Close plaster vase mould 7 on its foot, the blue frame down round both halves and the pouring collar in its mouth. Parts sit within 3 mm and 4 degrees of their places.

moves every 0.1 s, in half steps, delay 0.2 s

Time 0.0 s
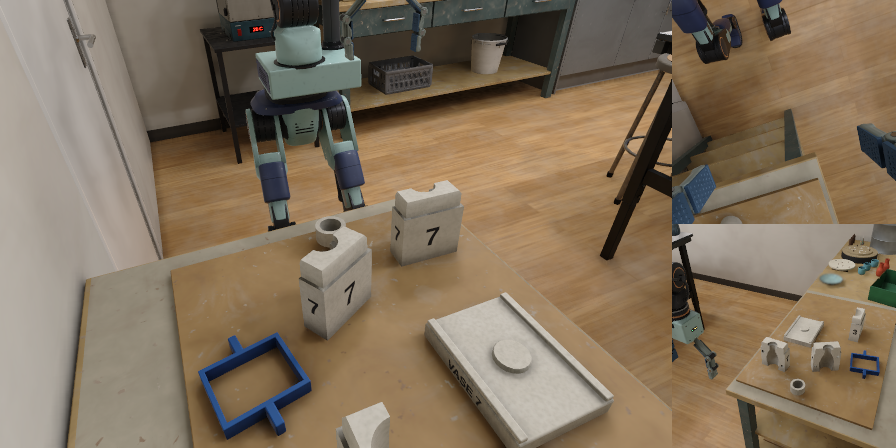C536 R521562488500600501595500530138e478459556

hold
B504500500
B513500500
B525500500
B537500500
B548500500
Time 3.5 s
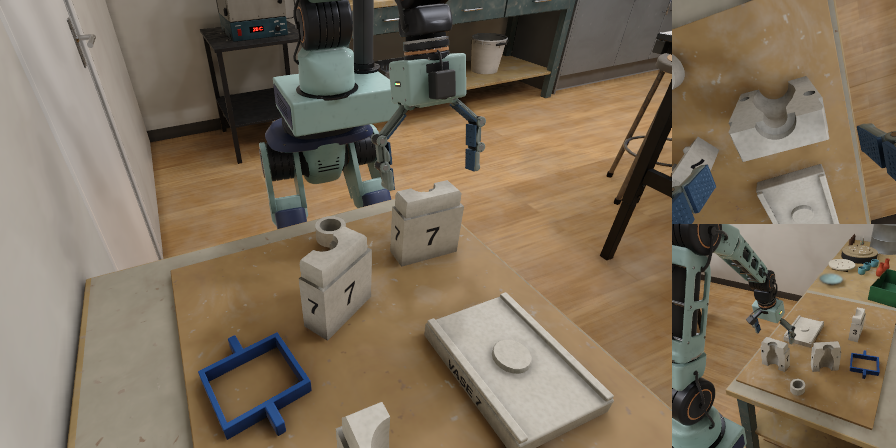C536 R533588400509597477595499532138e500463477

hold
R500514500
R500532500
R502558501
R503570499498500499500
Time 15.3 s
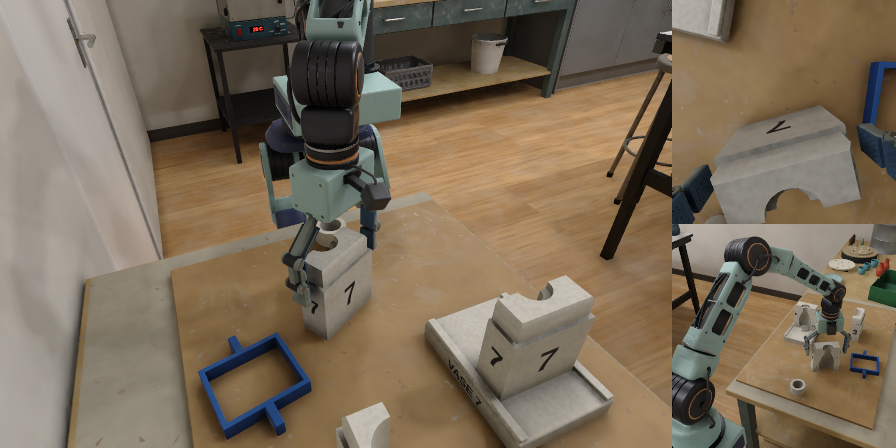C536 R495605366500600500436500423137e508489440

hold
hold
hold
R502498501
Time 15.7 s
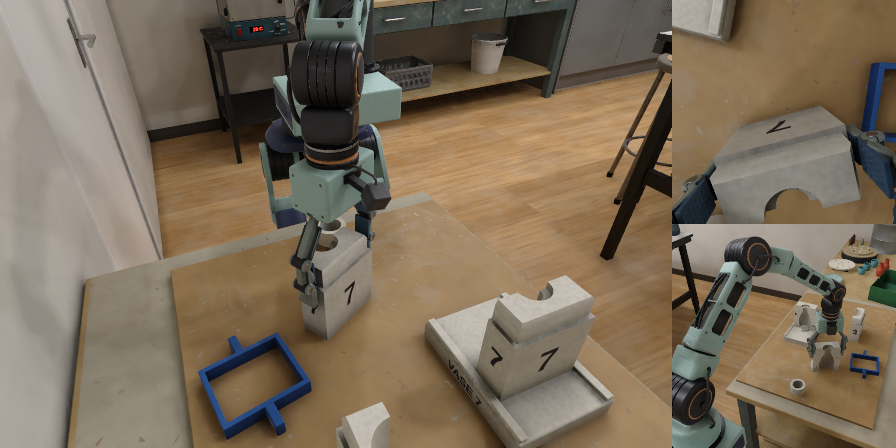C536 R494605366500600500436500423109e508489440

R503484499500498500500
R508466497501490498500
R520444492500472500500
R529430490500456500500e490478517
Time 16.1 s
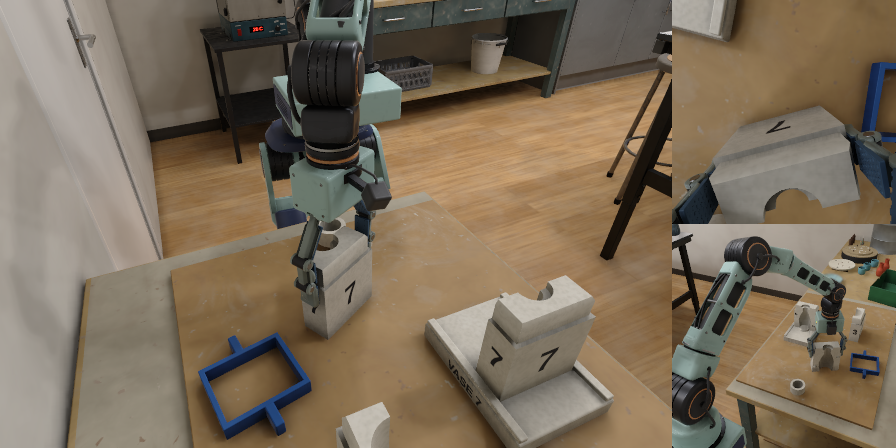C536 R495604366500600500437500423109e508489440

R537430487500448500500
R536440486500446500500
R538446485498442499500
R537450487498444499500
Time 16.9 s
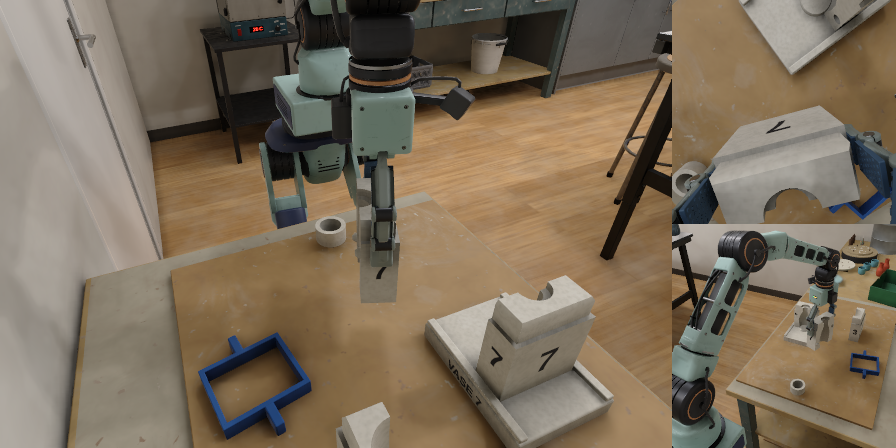C536 R509580361500600500505500400109e507484444

R539460488500444500500
R539460488498444499500
R537460487498444499500
R537464487500444500500
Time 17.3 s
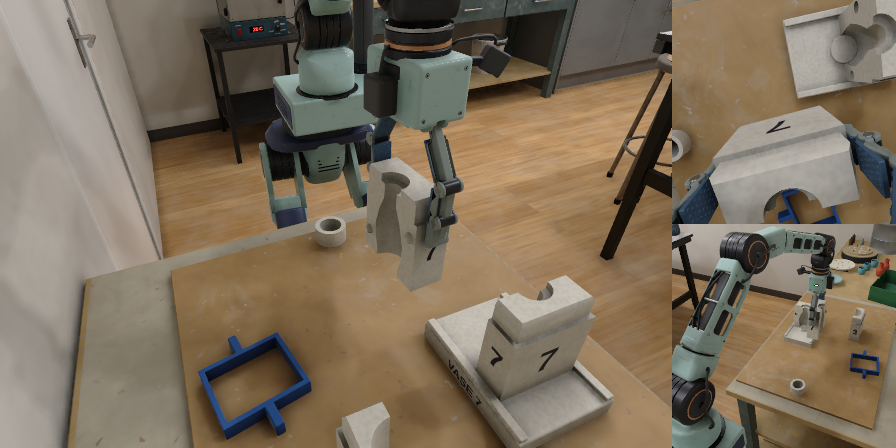C536 R517572358500600501547501412109e507486443

R540466486500444500500
R539468488501444498500
R539470488501444498500
R537474487500444500500
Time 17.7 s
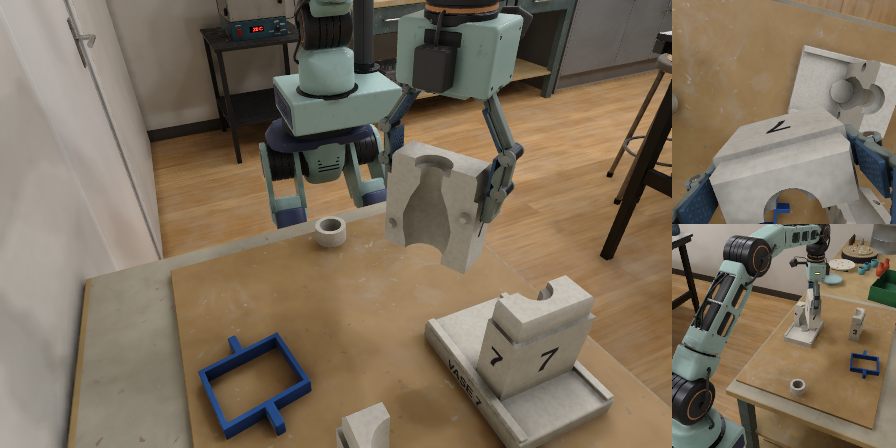C536 R526565354500600500580500439109e508489440

R539480488500442500500
R537484487498444499500
R538494485498444499500
R539506488500444500500
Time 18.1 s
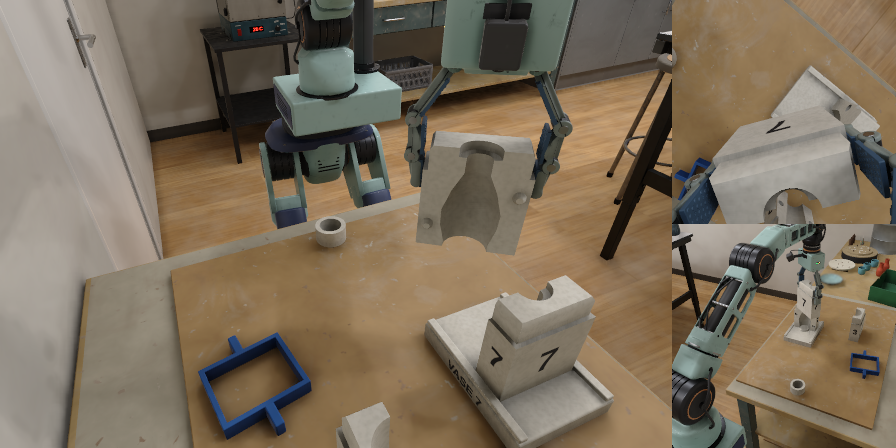C536 R534559352500600501598500479109e511496435

R536530489500446500500
R532554489500452500500
R521578492500470500500
R513594495500484500500
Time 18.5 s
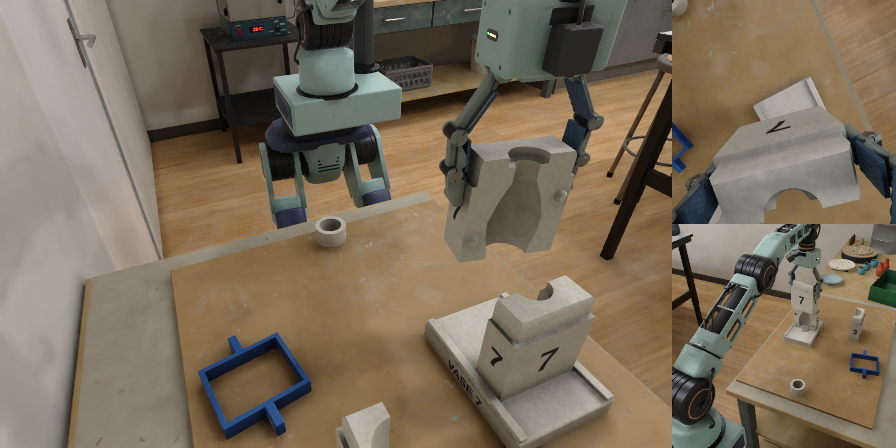C536 R543562348500600501598500521109e515506430

R504598500
R500590500
R497566501
R499542502
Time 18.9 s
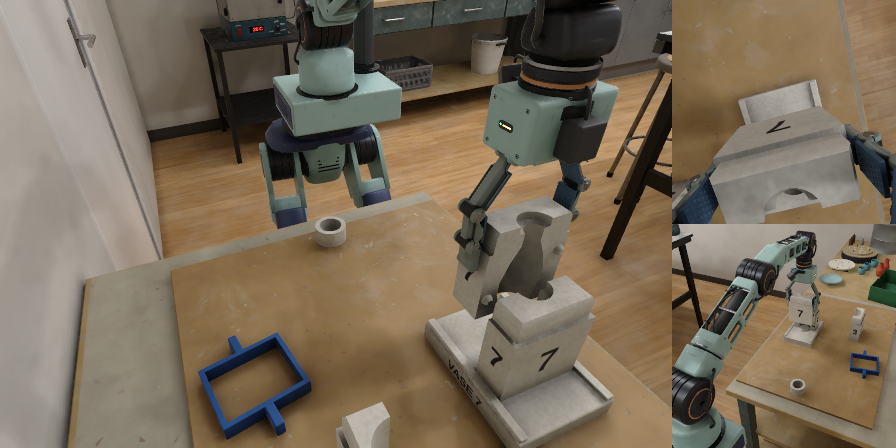C536 R546582347500600501593500536109e516509429

R499516502
hold
R500494500
hold
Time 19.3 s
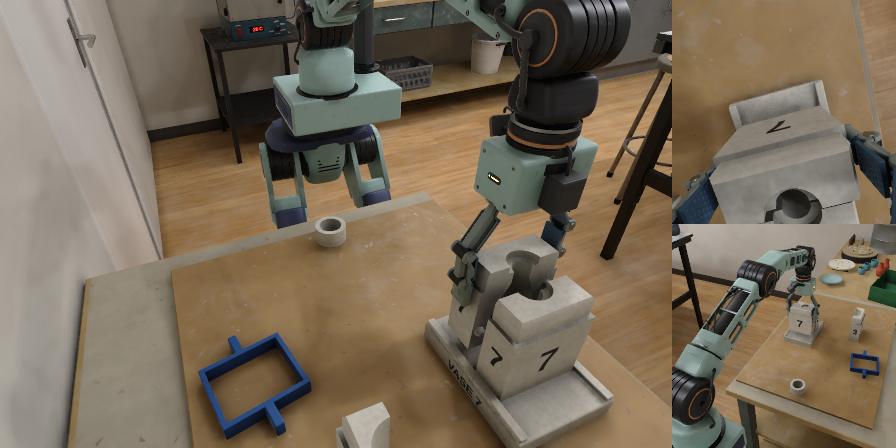C536 R546593347500600501593500536109e516510428

hold
hold
R500500500
R501504498501500498500
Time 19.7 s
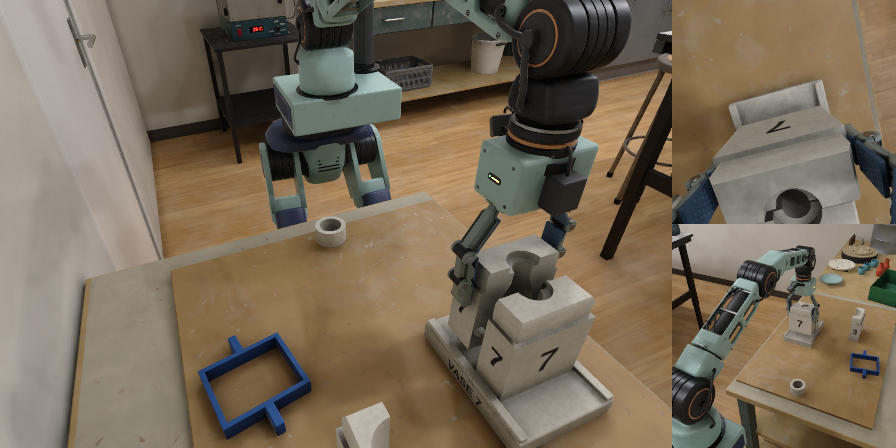C536 R546593347500600501593500536109e516511428

R502508496
R500506496499498497500
R502504496
R502504496
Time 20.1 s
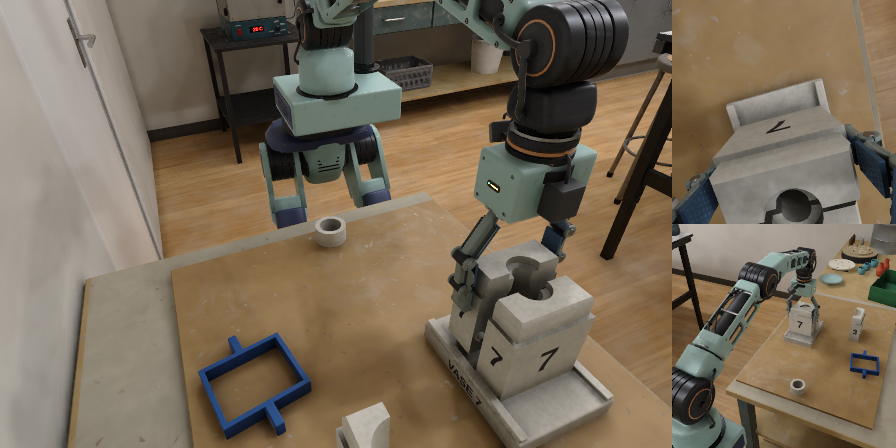C536 R546595346501600501593499536109e516512427

R503506495
R503506495
R503504495
R503502493
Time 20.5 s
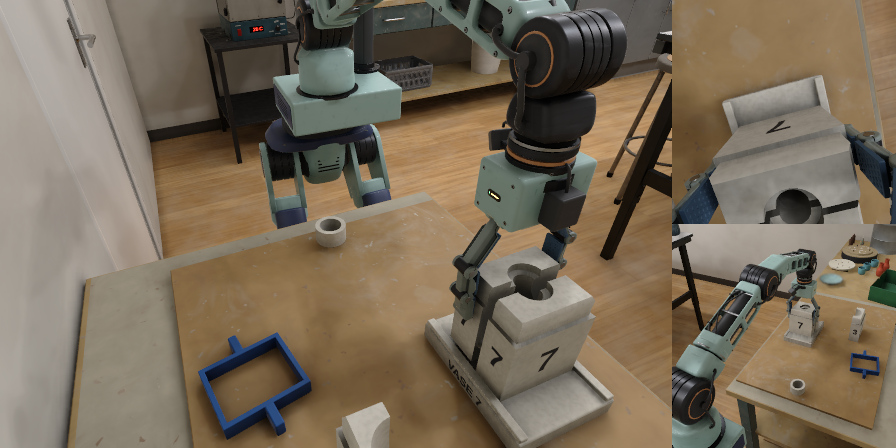C536 R546597345501600501593498537109e516514427

R502502492
R502500492
R503498493
R503500495
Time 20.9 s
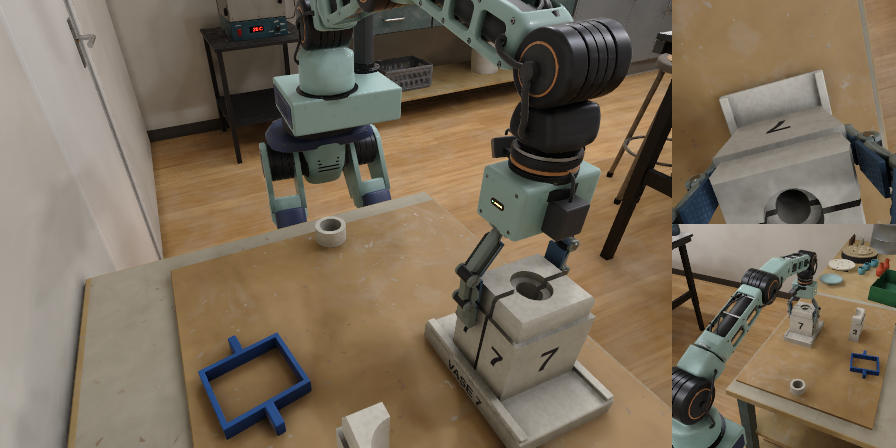C536 R547598344501600501593498537109e517518425

R502500496
hold
hold
R500502500500500500528
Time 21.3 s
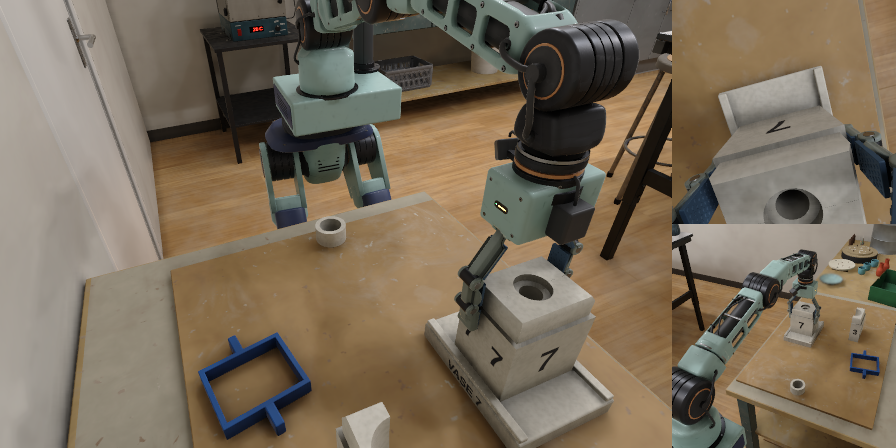C536 R547598343501600501593499537109e518521424

R500500500
hold
R500494500
R500484500
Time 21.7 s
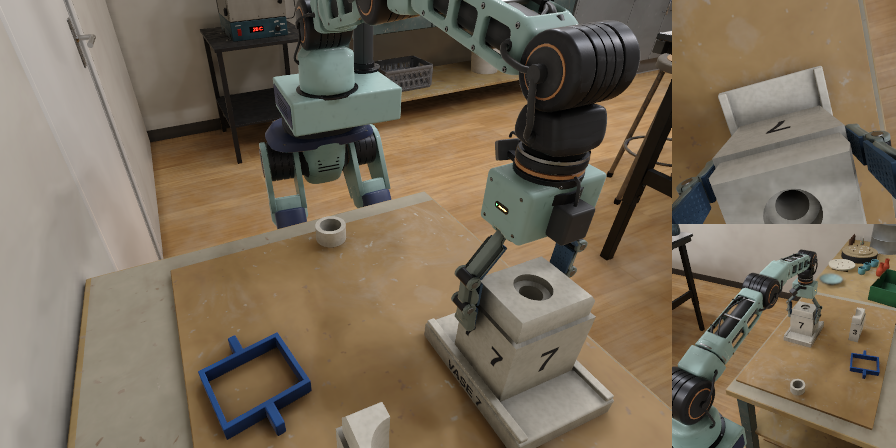C536 R547598343501600501593499537125e518522424

R500466500
R498440499
R489422499
R461426497498498499500
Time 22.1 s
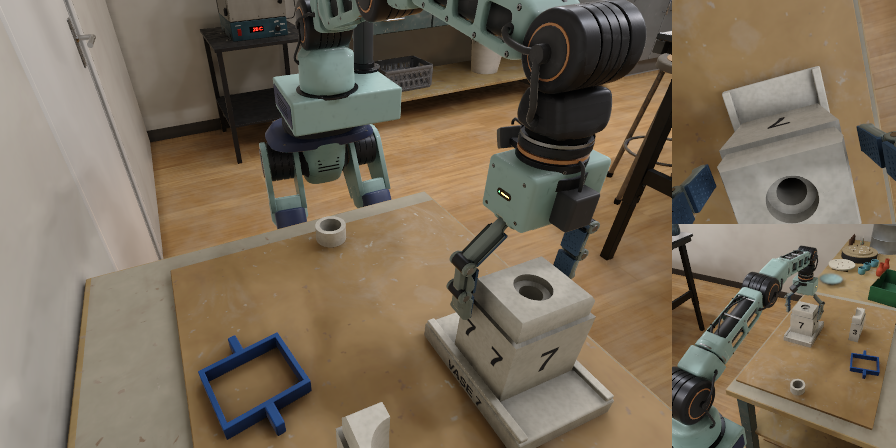C536 R547593343501600501593499537137e518521425

R433438492495496497500
R411458491495494497500
R401476490495494497500
R399490489495494497500
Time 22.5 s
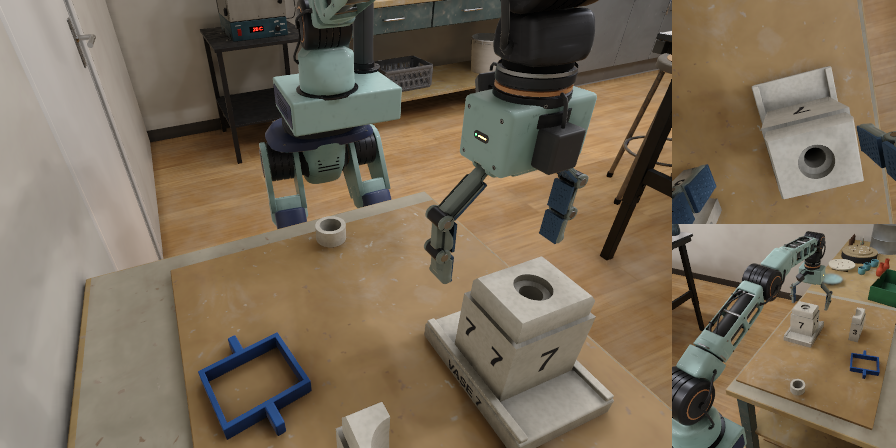C536 R537578341502600498592498539138e513513426

R395494488493494497500
R397500489493494497500
R395506488493494497500
R399512489493494497500
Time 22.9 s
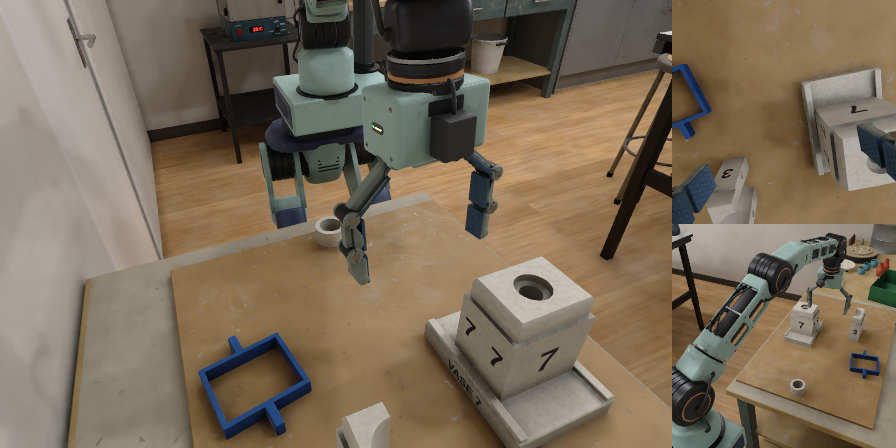C536 R515576339505600494590498543138e500501430

R399518489492494498500
R401528489492494498500
R403538489495494497500
R411550491495496497500
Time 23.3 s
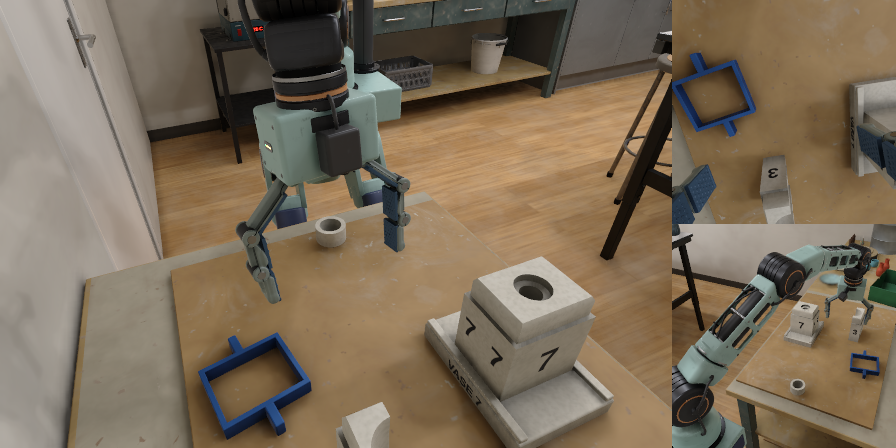C536 R492579337508599488588498548138e487497432

R420564491495496497500
R433576492495496497500
R447588495
R464590496497498501500
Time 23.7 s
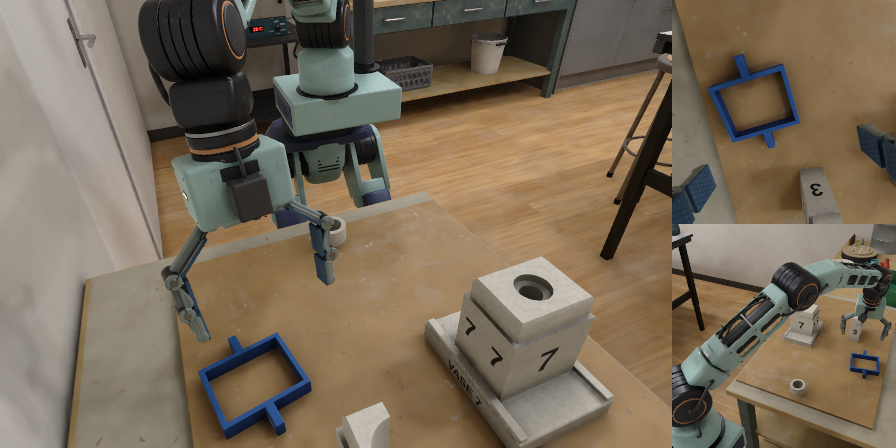C536 R474591335511598485586498551138e476501430

R477588498497498501500
R489568499
R496546500
R500522500
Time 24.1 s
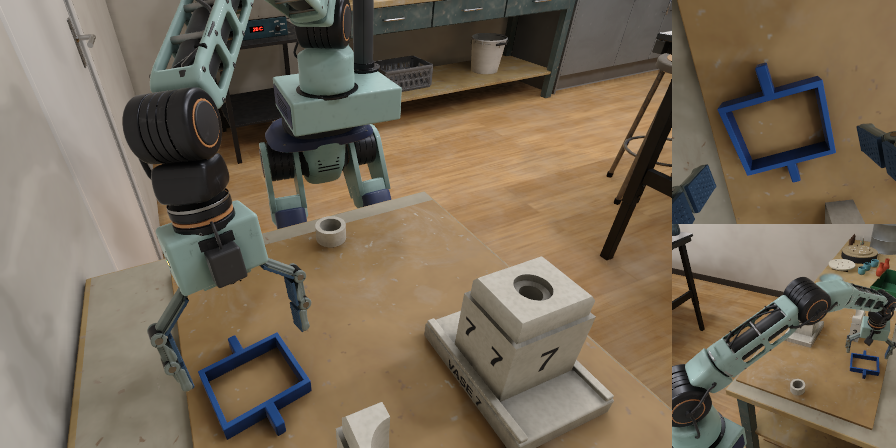C536 R467610334512598484585498553137e470510427

hold
hold
hold
R500512500
R501526498
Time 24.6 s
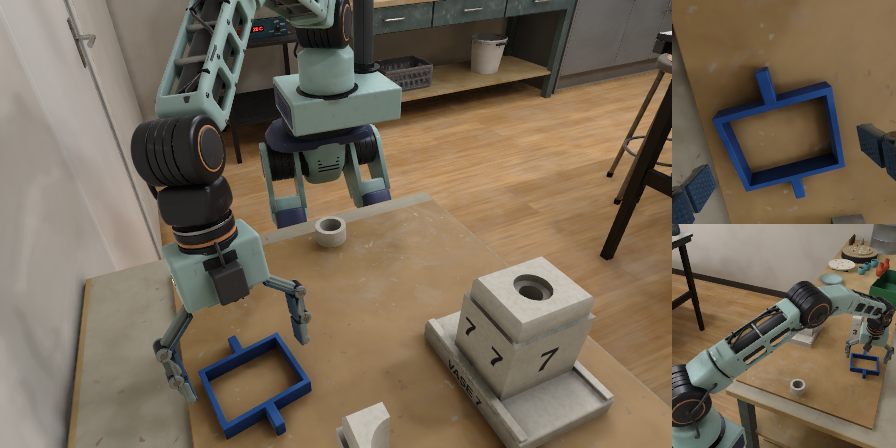C536 R467614334512598483585499552138e470513426

R504532497
R504530497
R501518498
hold
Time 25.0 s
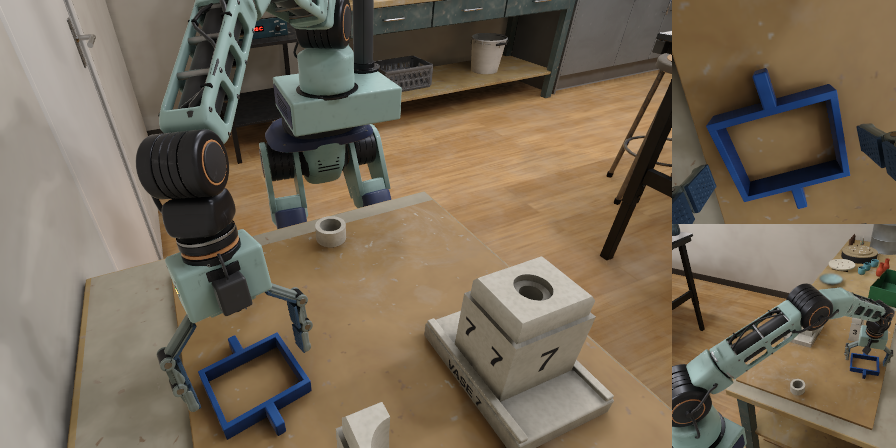C536 R467619334512598483585499552138e470515425

hold
hold
hold
R500500500500500500466
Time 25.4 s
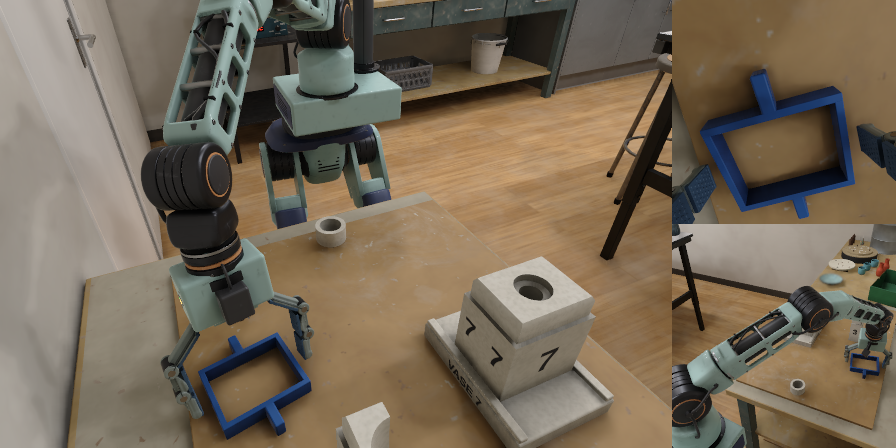C536 R467621334512598483585499552138e470517424

hold
hold
hold
hold
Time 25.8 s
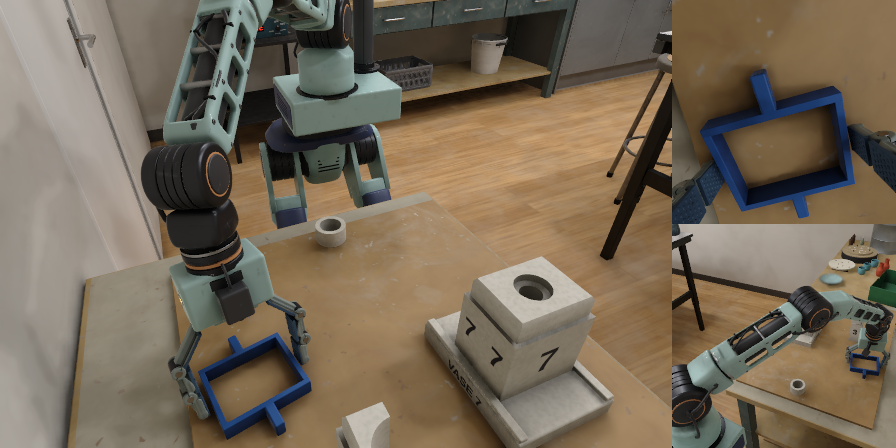C536 R467621334512598483585499552119e470517424

hold
R500498500
R502484501
R504464502
R511438501
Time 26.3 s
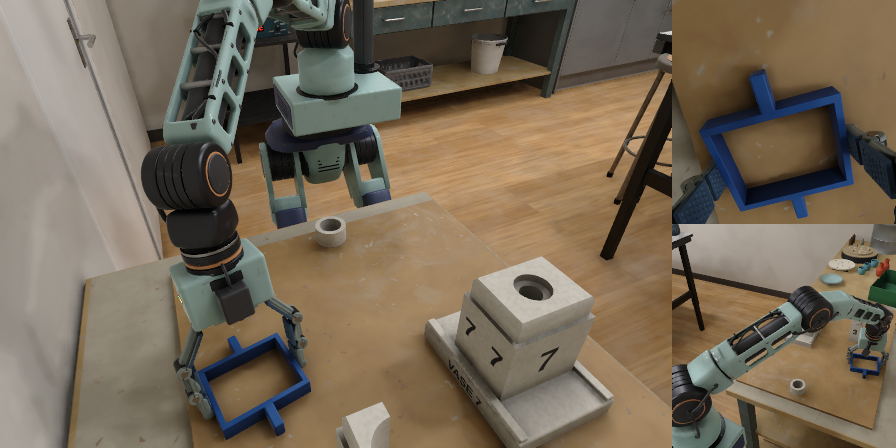C536 R467621334512598483585499552114e470516424

R522418500500502500500
R538410500
R552410503500502500500
R564420504500504500500
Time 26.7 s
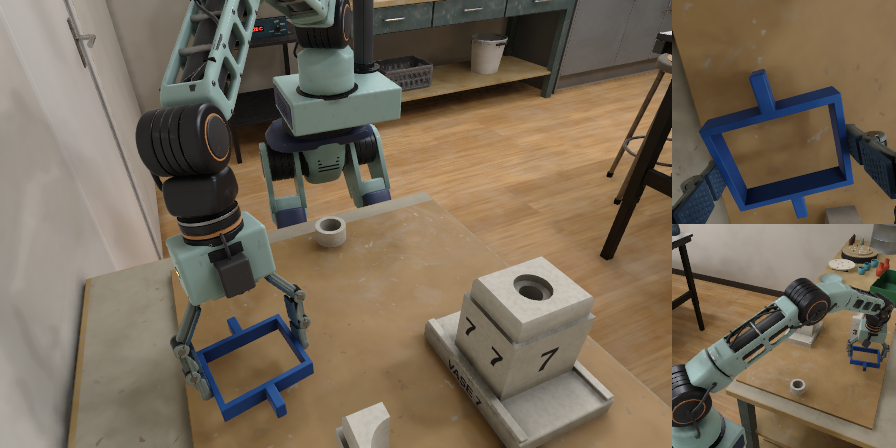C536 R469609334512598483586499552114e472509427

R578430504501506498500
R587440504501506498500
R590450503500504500500
R594458503500504500500
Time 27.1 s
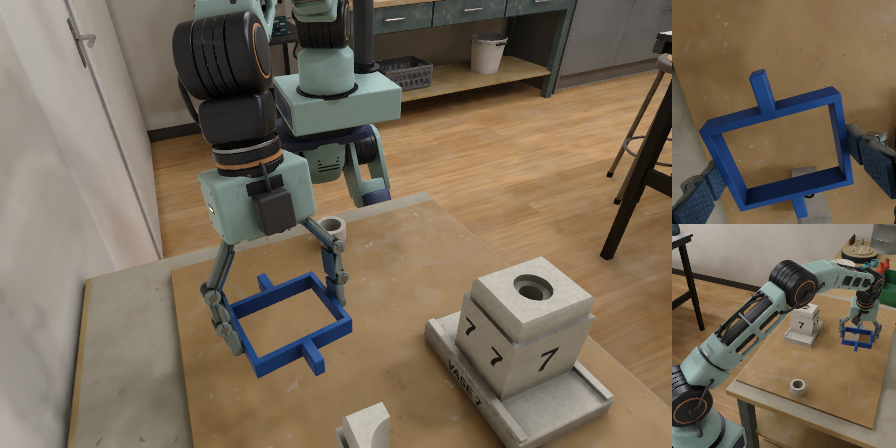C536 R483591334511598482587499549114e479499431

R598464503500506500500
R600470503500506500500
R600472503500506500500
R602476504501506498500
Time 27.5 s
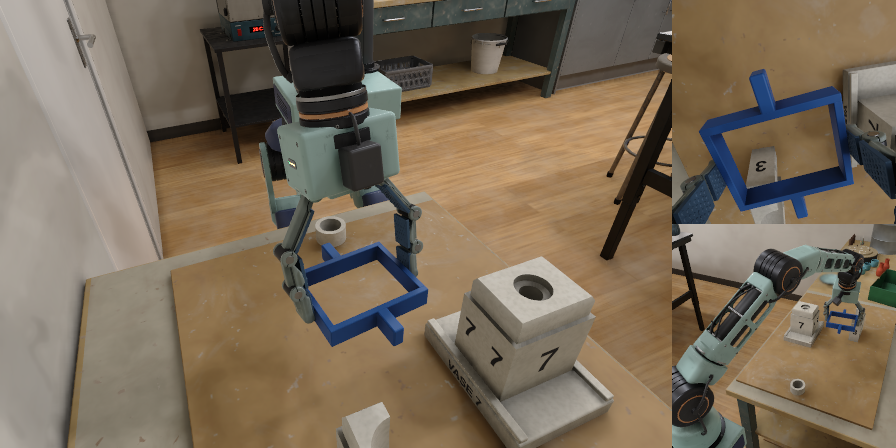C536 R504582335510598482589499545114e490495433

R602480504501506498500
R600484503500506500500
R602490504500506500500
R600504503498506499500
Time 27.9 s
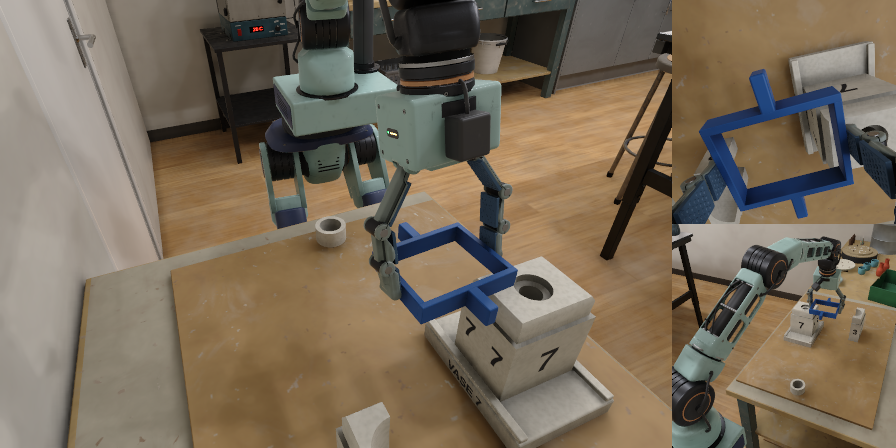C536 R526576336510598482591499541114e502496433

R588516502498506499500
R556524502
R528528502
R507516499
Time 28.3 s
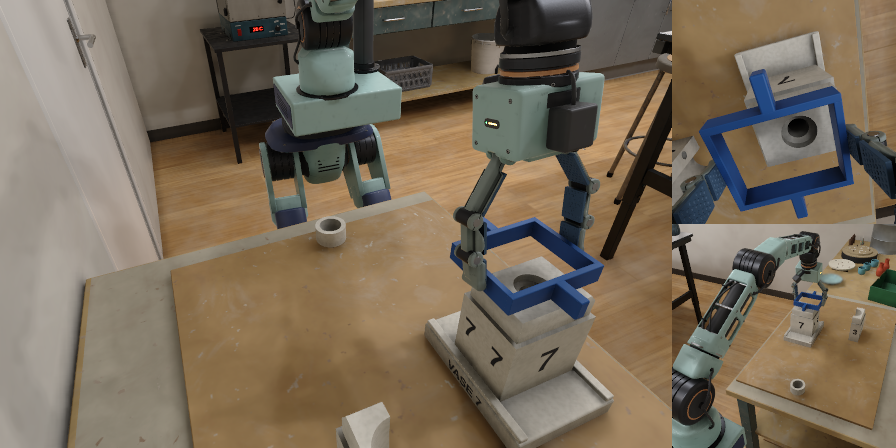C536 R547577337508598481593499536114e513501433

hold
hold
R497500501
hold
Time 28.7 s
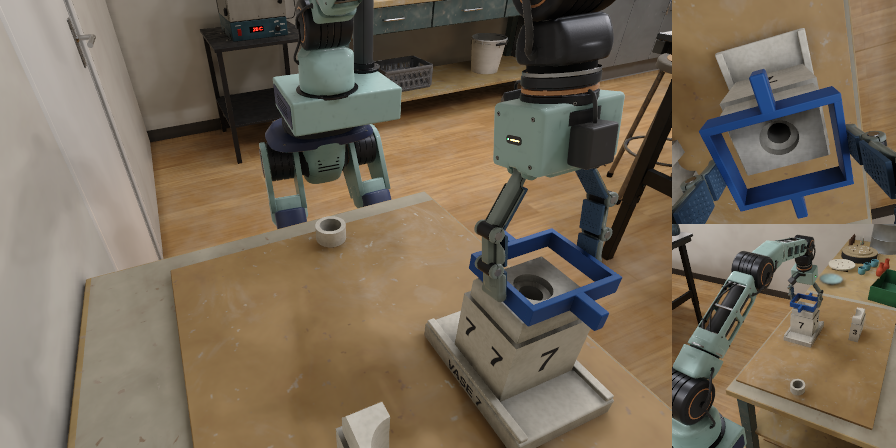C536 R550580337509598481593499536114e515503432

hold
R500504500
R497508501502500501500
R496510503
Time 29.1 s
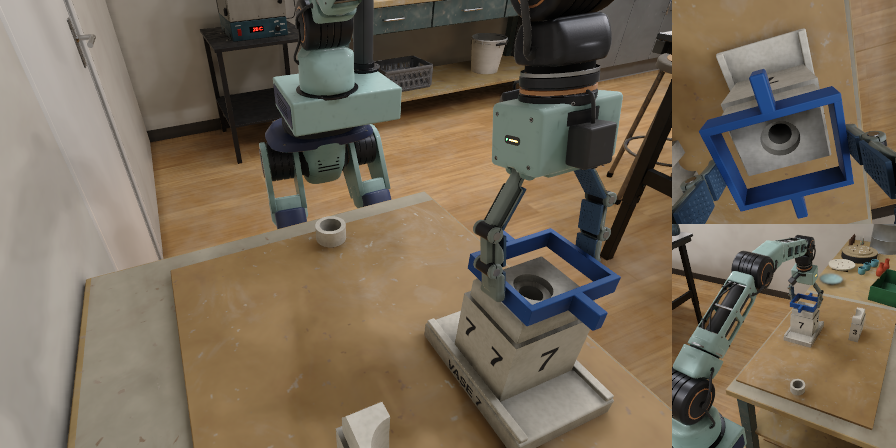C536 R550581337509598481593499536114e515503432

R496510503
R497510501
R498510499
R500510500
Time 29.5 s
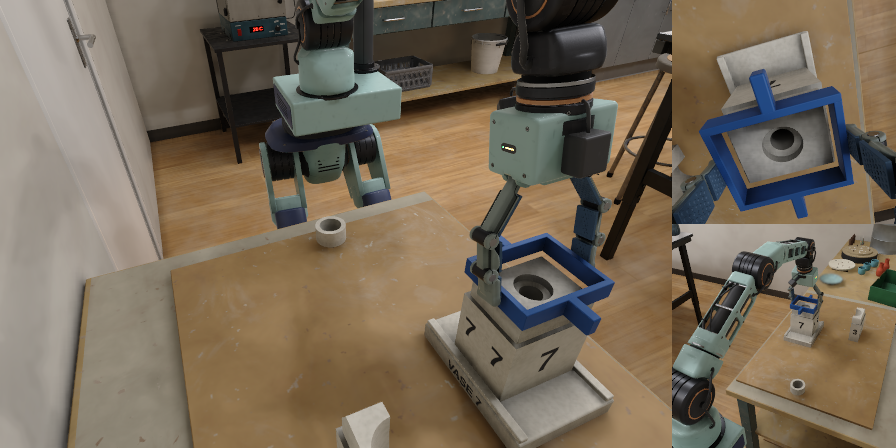C536 R549583337508598482593499536114e515503432

R500510500
R500510500
R500510500
R500510500
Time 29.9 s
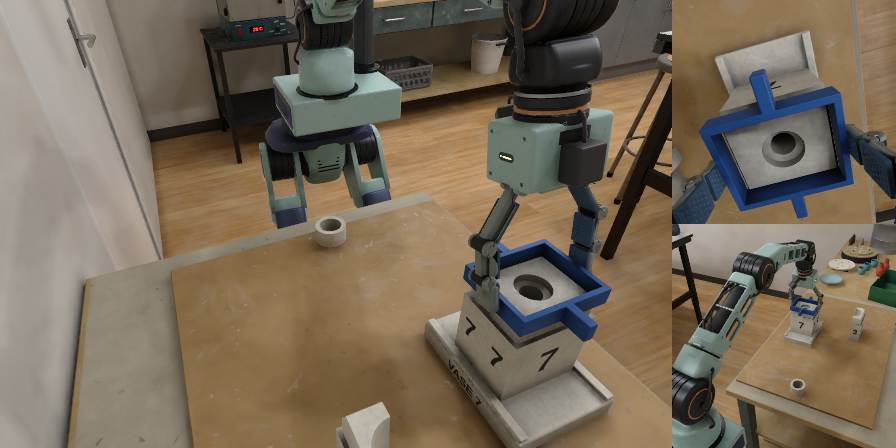C536 R549585337508598482593499536114e515503431

R500510500
R500508500
R500508500
R500510500
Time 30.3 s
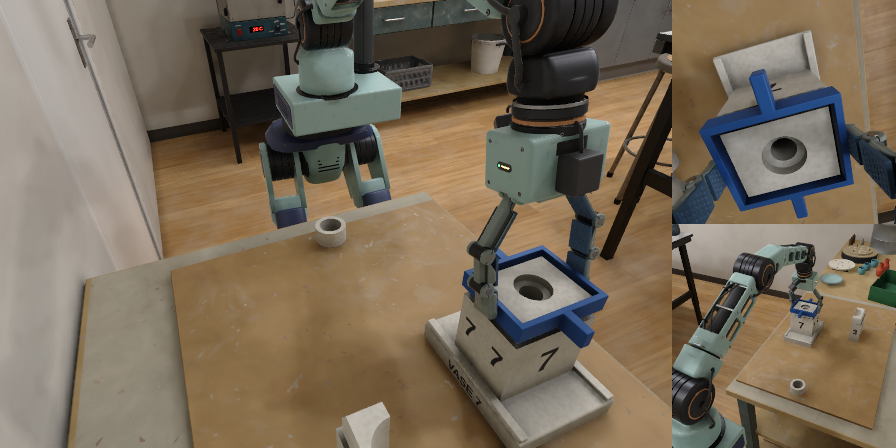C536 R549588337508598482593499536114e515504431

R500510500
R500510500
R500508500
R500506500
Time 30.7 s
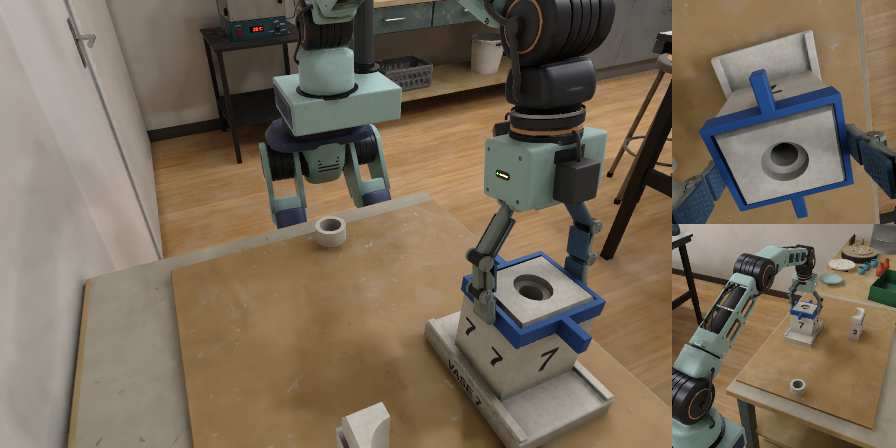C536 R549590337508598482593499536114e515505431

hold
hold
R500502500500500500523
R500500500
R500498500
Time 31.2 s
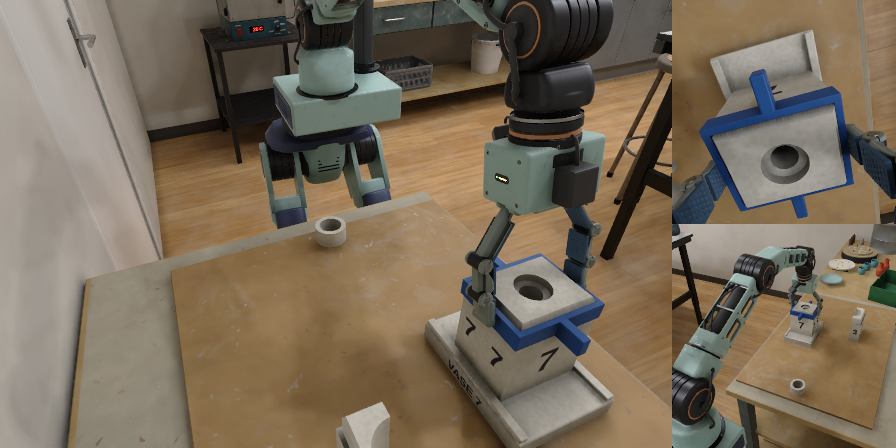C536 R549590337508598482593499536114e515505431

R500494500
R499482502
R495470506
R483458523
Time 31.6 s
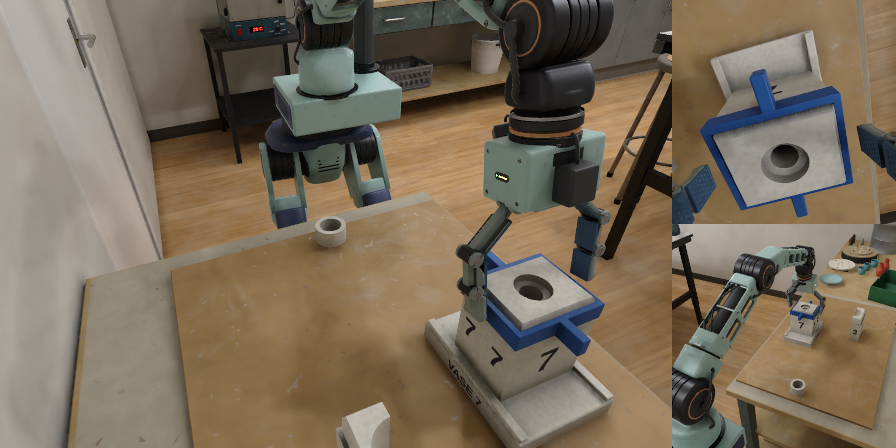C536 R549590337508598482593499536138e515505431

R467454542
R452468559500498500500
R441490572e454420555
R439510577
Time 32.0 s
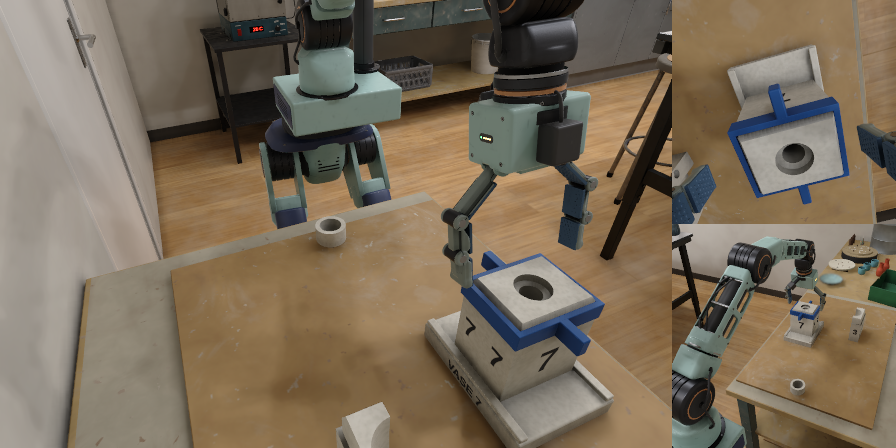C536 R544581343508598481593499536138e512496436

R439520577502498501500
R439528577
R439532577502498501500
R441536574503498499500
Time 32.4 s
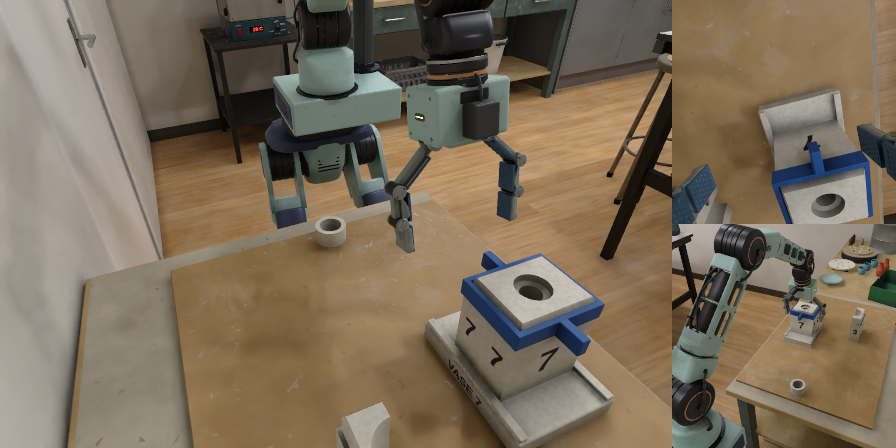C536 R531584360509598481593499538138e503480448

R441540574
R441540574502498501500
R441540574
R441538574502498501500
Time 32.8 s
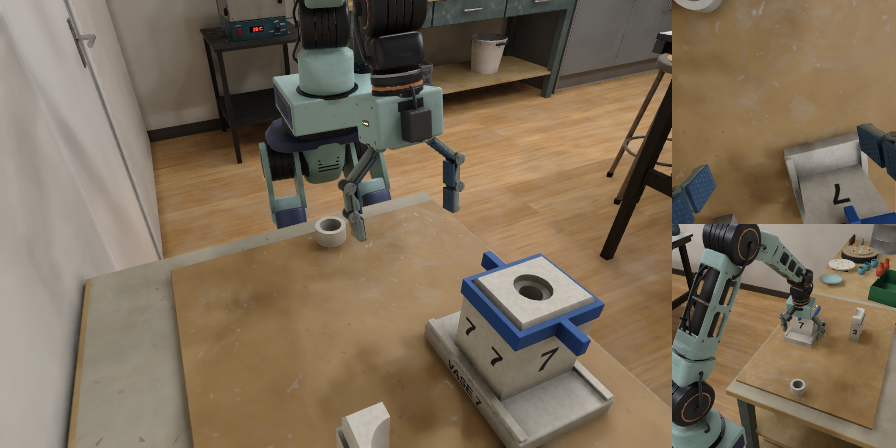C536 R518592377509598481592499539138e496472457

R441540574
R441540574
R441540574502498501500
R445538569
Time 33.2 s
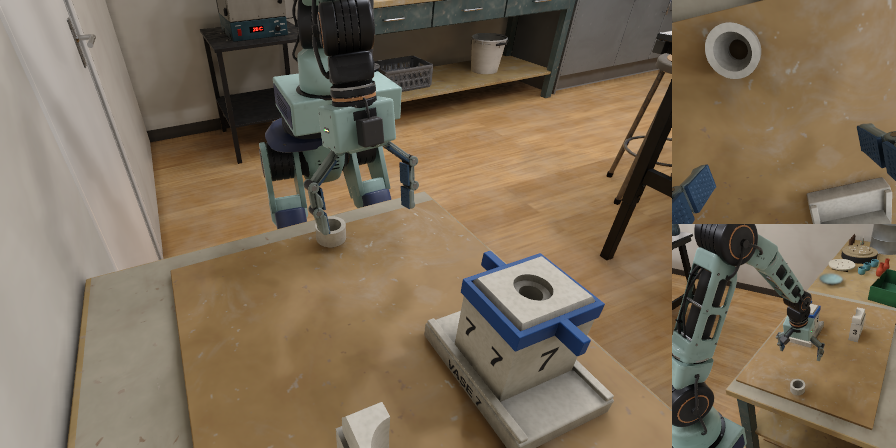C536 R505600393509598481592499540138e490468464

R449534565500498500500
R462526548
R474518532
R489508515
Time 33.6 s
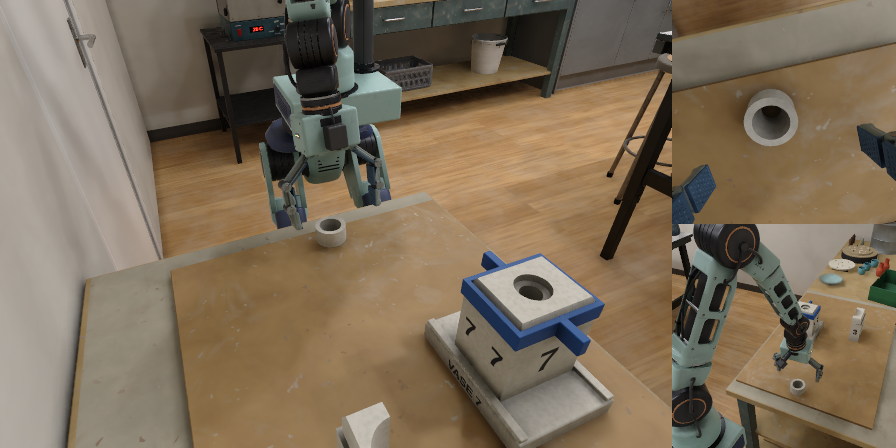C536 R494608408510598481591499541138e484466468

hold
hold
hold
hold
